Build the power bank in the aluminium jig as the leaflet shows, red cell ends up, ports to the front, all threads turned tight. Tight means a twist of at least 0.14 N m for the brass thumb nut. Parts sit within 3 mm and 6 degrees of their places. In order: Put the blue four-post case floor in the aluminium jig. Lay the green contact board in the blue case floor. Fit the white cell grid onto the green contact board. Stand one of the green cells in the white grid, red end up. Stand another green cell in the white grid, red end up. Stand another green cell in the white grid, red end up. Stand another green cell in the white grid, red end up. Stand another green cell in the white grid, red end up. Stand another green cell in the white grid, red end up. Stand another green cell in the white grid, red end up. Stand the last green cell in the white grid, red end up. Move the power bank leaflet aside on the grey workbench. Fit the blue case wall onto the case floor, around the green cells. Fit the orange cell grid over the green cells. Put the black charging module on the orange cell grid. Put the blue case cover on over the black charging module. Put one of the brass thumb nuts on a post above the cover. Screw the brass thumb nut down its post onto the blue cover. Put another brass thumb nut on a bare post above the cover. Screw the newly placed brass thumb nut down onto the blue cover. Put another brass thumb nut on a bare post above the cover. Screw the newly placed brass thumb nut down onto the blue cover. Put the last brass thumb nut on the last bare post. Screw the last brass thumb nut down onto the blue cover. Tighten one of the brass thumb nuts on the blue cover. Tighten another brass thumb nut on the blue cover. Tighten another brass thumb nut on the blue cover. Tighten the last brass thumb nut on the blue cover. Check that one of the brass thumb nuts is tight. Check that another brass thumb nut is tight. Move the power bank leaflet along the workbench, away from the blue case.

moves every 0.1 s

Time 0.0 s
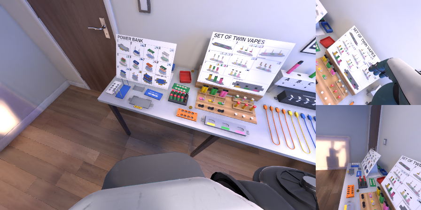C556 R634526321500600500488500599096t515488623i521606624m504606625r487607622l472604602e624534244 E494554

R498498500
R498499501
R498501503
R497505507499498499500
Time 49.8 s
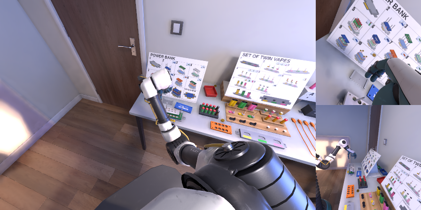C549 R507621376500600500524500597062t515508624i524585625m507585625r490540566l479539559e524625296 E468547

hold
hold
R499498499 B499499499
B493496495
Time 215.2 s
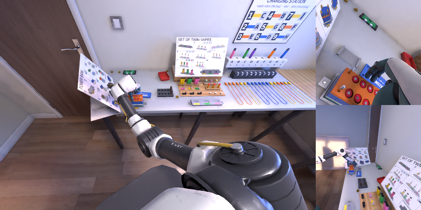C549 R458642394501600501496499600061t515509624i524585625m506585625r490541565l479539558e494611299 E468547

Rt500497500r500500502
R499498499
R502490500t500502500r500500501
R506476500
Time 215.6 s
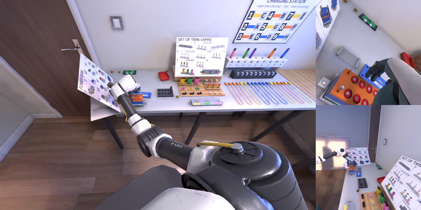C549 R459640394501600501496499600063t515508624i524585625m506586625r490541566l478539559e495611299 E468547

R519469503500502500500t500504500i500498500m500498500
R535474506500503500500t500510500i500495500m500495500r500500498l501500499
R548485508500504500500t500505500i500498500m500498500r500500499l501500500
R554493509500504500500t500499500
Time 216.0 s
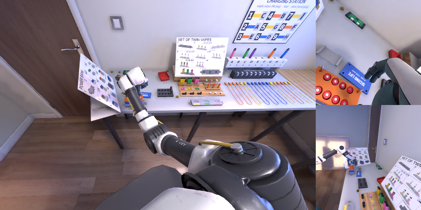C549 R474631397501600502501498600053t515514624i524582625m506583625r490540565l479539559e501612303 E468547

R556497510499504500500r500500501l500500501
R554498510499504500500
R555498510500505500500
R554498509500505500500
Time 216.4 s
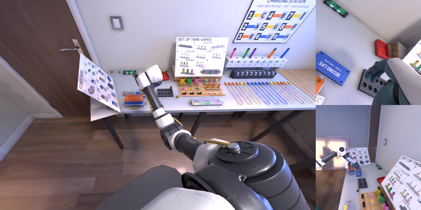C549 R497631402500600501507499600058t515511624i524583625m506583625r490540566l479539560e517616308 E468547

R555498509500504500500
R554498509500504500500
R546503508500504500500
R532512505
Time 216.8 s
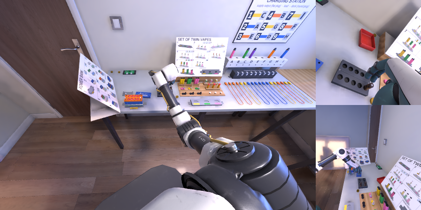C549 R517633406500600500513500599058t515511624i524583625m506583625r490540566l479539560e536616311 E468547

R517515502500501500500
hold
hold
R499498498500500500500
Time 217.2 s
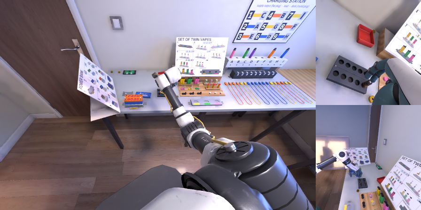C549 R520636406500600500513500599058t515511624i524583625m506583625r490540566l479539560e540616310 E468547

hold
hold
B504498504
B510495512
B518491520
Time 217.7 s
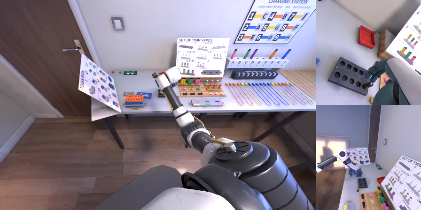C549 R520636407500600500513500599058t515511624i524583625m506583625r490540566l479539560e540616312 E468547

B525488528
B532485536
B538482543
B542480547
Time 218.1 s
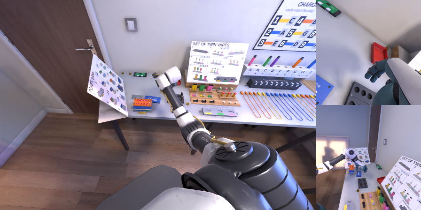C549 R520636407500600500513500599058t515511624i524583625m506583625r490540566l479539560e540616311 E468547

B546478552
B548478554
B551477557
B551477557
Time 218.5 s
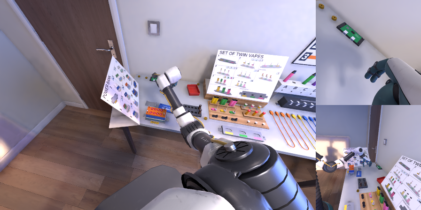C549 R519636406500600500513500599058t515511624i524583625m506583625r490540566l479539560e537616314 E468547

B549478555
B547479552
B543480548
B538482543
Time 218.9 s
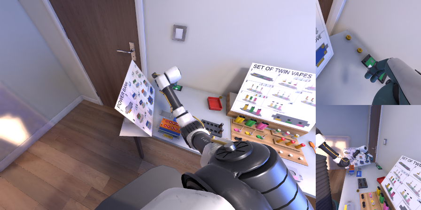C549 R519636406500600500513500599058t515511624i524583625m506583625r490540566l479539560e540616309 E468547

B533484538
B527487530
B519491522
R500497498 B512494514
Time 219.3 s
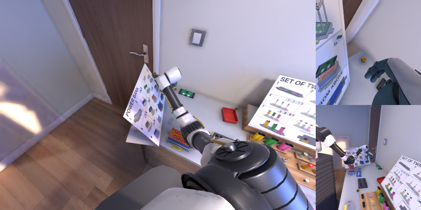C549 R520637405500600500513500599058t515511624i524583625m506583625r490540566l479539560e540616308 E468547

hold
hold
hold
hold
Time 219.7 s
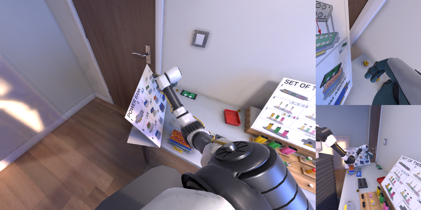C549 R520636406500600500513500599058t515511624i524583625m506583625r490540566l479539560e540616310 E468547

hold
hold
hold
hold
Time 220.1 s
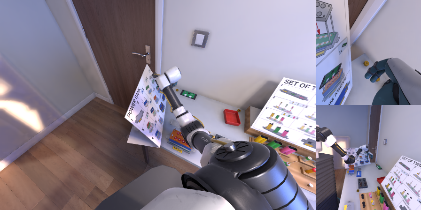C549 R520636406500600500513500599058t515511624i524583625m506583625r490540566l479539560e540616310 E468547

hold
hold
R502498500
R512498503500503500500
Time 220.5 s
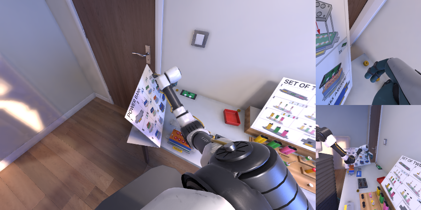C549 R520636407500600500513500599058t515511624i524583625m506583625r490540566l479539560e540616310 E468547

R525498507500506500500
R537498511500509500500
R544498514500510500500
R547497515501512500500
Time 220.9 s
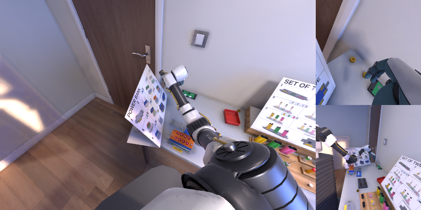C549 R534636411500600500524500597058t515511624i524583625m506583625r490540566l479539560e548612313 E468547

R547497515501512500500
R546499514500511500500
R545502514500511499500
R540513512500510499500
